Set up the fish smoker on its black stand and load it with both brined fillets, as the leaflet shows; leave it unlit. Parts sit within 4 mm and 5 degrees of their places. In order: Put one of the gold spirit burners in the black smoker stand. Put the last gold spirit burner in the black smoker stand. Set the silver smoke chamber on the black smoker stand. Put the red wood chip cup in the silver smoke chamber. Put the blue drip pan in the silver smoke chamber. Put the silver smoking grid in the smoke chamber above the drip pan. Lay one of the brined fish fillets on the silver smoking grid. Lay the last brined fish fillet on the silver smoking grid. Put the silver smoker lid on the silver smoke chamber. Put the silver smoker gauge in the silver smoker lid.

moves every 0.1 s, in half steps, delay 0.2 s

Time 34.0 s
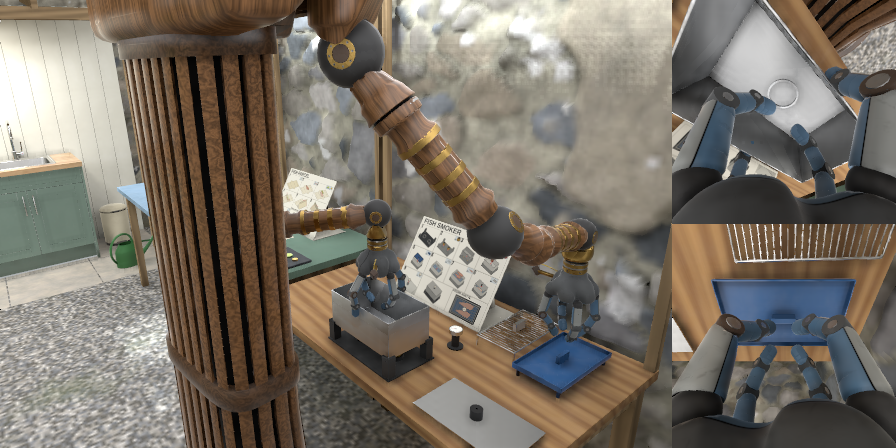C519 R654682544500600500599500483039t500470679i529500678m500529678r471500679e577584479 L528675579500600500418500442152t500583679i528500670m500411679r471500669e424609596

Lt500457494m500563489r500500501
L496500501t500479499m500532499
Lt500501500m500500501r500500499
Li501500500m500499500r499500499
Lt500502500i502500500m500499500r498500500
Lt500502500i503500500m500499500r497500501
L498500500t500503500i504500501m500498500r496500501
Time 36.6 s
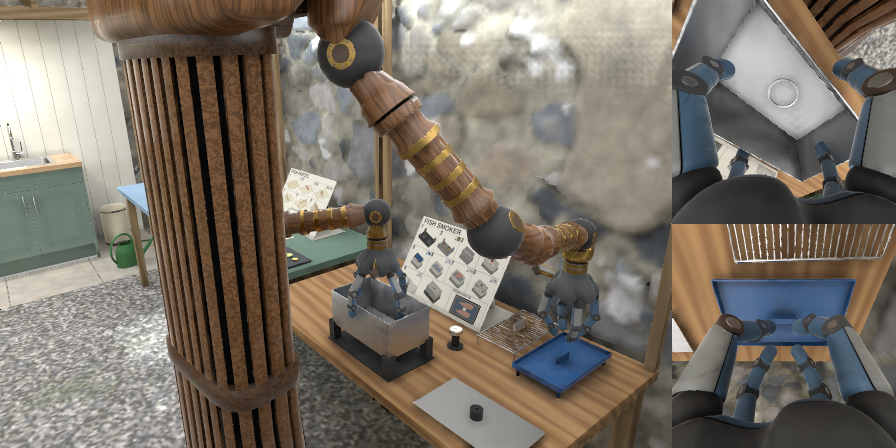C519 R654682544500600500599500483039t500470679i529500678m500529678r471500679e577584479 L527673579500600500418500442175t500596679i595500679m500401678r405500679e424609596

L485448526500508500500t500495500i493500500m500506500r505500499
L475454546500512500500t500489500i487500500m500510500r510500499
L466468569500518500500t500489500i487500500m500513500r511500499
L459486585500522500500t500492500i487500500m500513500r512500500
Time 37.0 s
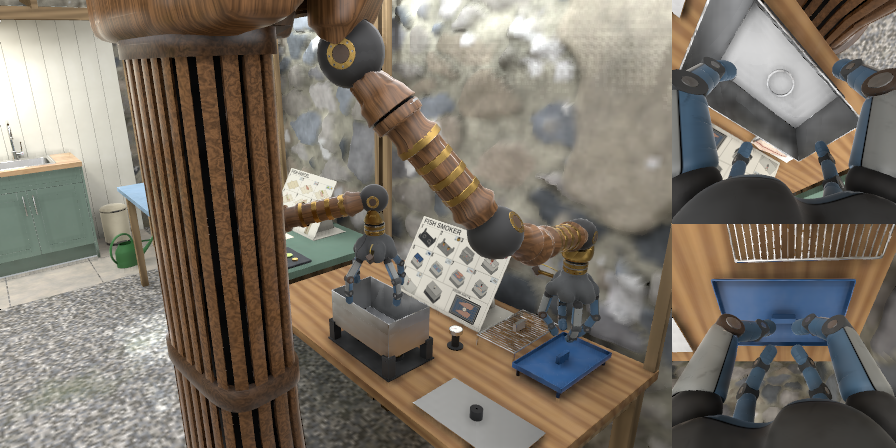C519 R654682544500600500599500483039t500470679i529500678m500529678r471500679e577584479 L525662585501600500415501447164t500591679i589500678m500408678r409500679e422608599

L453498594500524502500t500495500i487500500m500513500r513500500e458488544
L451500597500526502500t500496500i487500500m500513500r513500500
L453500596500526500500t500494500i487500500m500513500r513500500
L453500596500524500500t500492500i488500500m500513500r513500500e458482540
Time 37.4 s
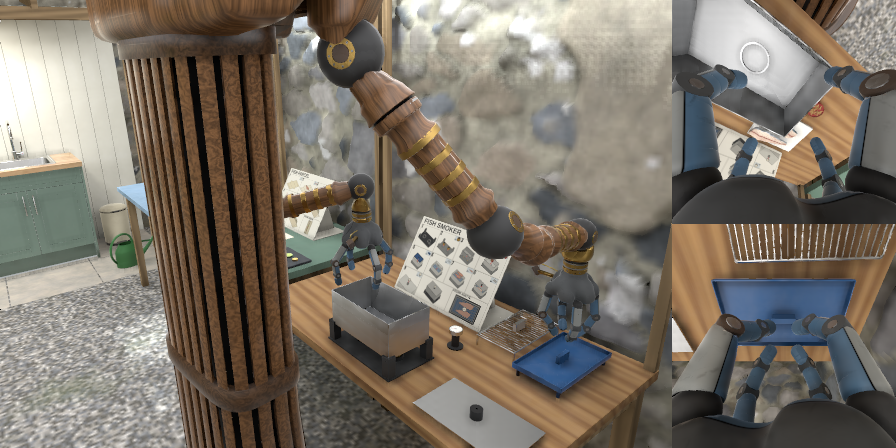C519 R654682544500600500599500483039t500470679i529500678m500529678r471500679e577584480 L515660605500600500407500464139t500582679i573500678m500423678r424500678e412606609

L455504592502524500500t500491500i488500500m500512500r512500500e460480543
L456510589502524500500t500491500i488500500m500512500r512500500e463480539
L461526576500520500500t500489500i488500500m500512500r512500500e470484531
L472546557500514500500t500488500i488500500m500511500r512500500e478486523
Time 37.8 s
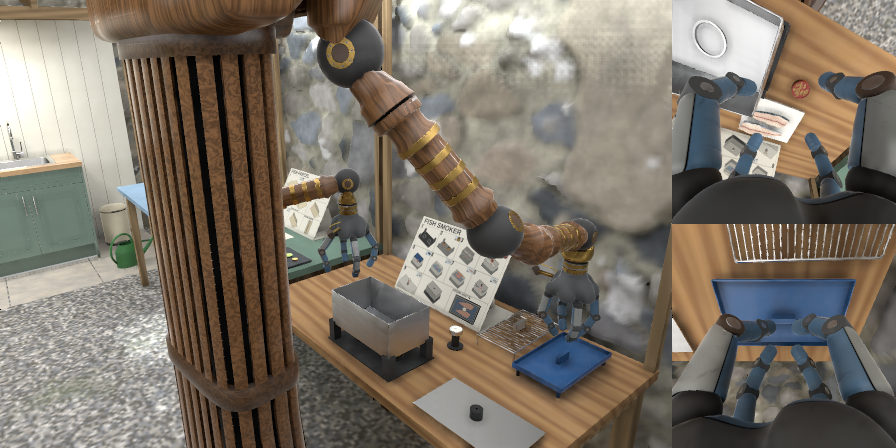C519 R654682544500600500599500483039t500470679i529500678m500529678r471500679e577584479 L506662626500600500401500483115t500572679i559500679m500438678r438500678e402601618

L481570535502508500500t500488500i495500500m500511500r511500500e488492513
L489588517502504500500t500488500i496500500m500504500r504500500e498498502
L497590505t500488500i497500500m500504500r504500500e507504494
L498582498t500492500i500501500m500499500r500501500e512506491
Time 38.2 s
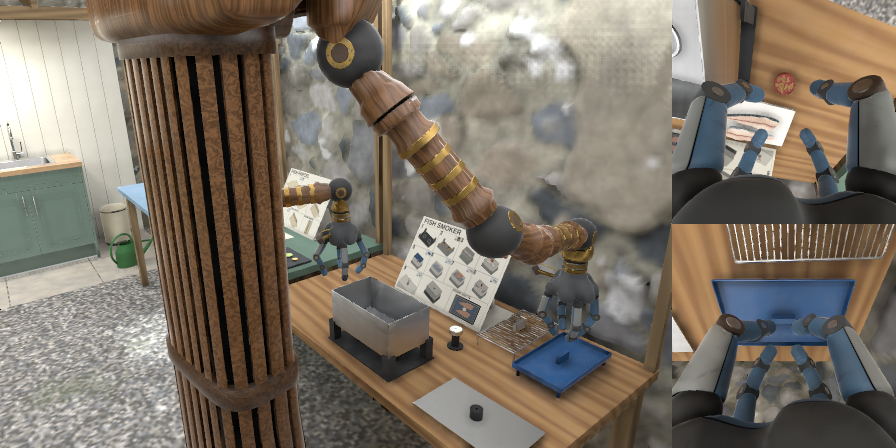C519 R654682544500600500599500483039t500470679i529500678m500529678r471500679e577584479 L502679635500600500400500491086t500556679i550500679m500450678r451500678e399599621

L497564497t500493498i486500497m500514497r515500497e511506494
L498542498t500498500i499500500m500502500r502500500
L498520498t500494499i493500499m500506499r506500499
L498506498t500484496i483500494m500517494r517500494
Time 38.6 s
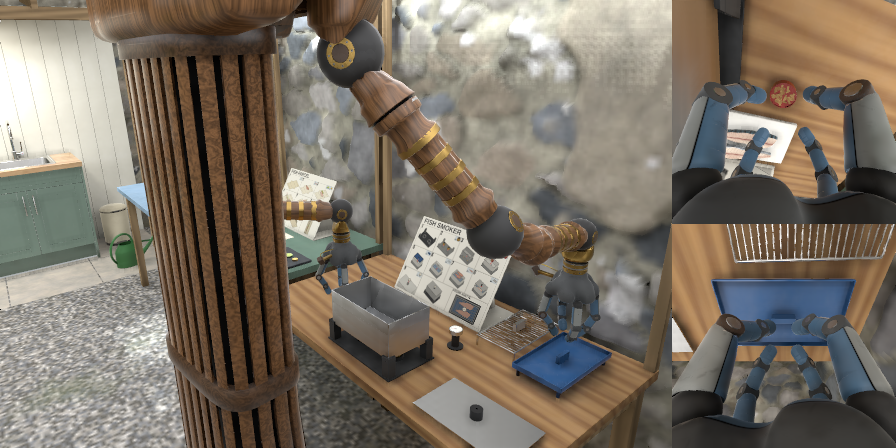C519 R654682544500600500599500483039t500470679i529500678m500529678r471500679e577584479 L502691635500600500400500491071t500548678i542500677m500457677r459500677e401600620

Lt500500501i501500500m500500501r499500500
Lt500504501i507500502m500494502r493500502
Lt500509503
L498502500t500503501
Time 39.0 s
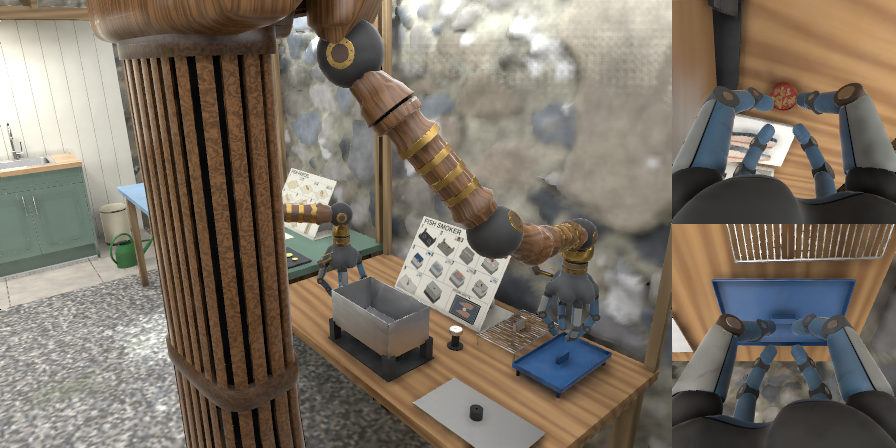C519 R654682544500600500599500483039t500470679i529500678m500529678r471500679e577584479 L502692635500600500400500491064t500544678i539500677m500460677r461500677e401600620

L498512500
L500526498
L500540498
L500550498
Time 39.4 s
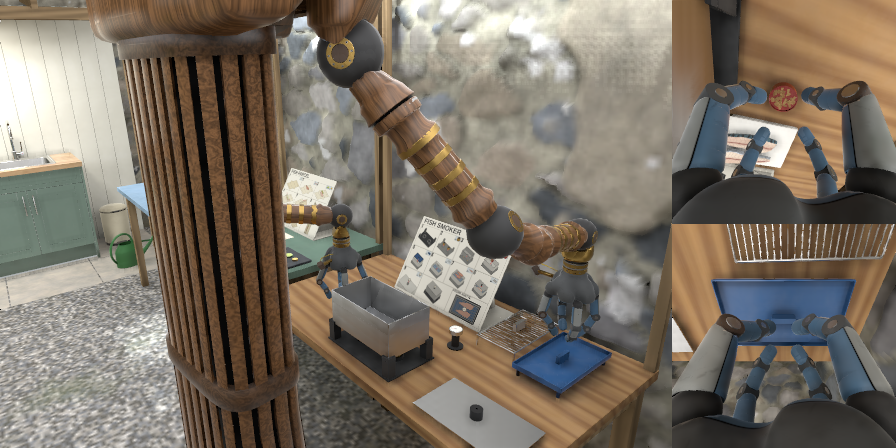C519 R654682544500600500599500483039t500470679i529500678m500529678r471500679e577584479 L502697634500600500400500491074t500547679i546500679m500453679r454500679e402601619

L498550498
L498544498e516504497
L498528498
L498514500
